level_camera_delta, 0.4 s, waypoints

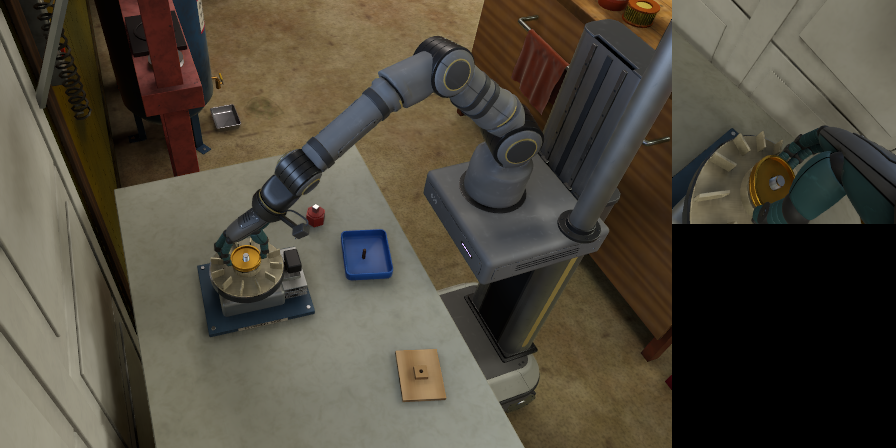R -132 889 680, 1 100 -2, -98 0 -22, 51, tips 12 6 105, 18 70 105, 3 71 105. Base. Camera 1011, 3 76 65, 100 -4 0

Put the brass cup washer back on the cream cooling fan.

R500506500500500500504t500498500i500503500m500502500 B500500500
